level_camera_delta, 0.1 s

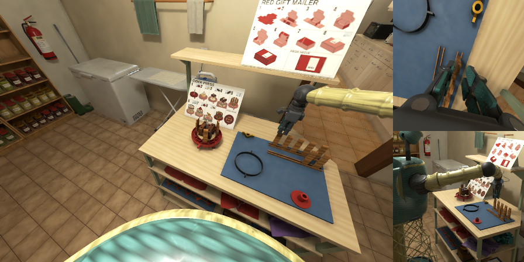R 512 553 583, 0 100 -1, 45 1 89, 26. Base. Camera 712, 0 69 72, 100 0 0

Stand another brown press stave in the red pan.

R498513500 B500500500
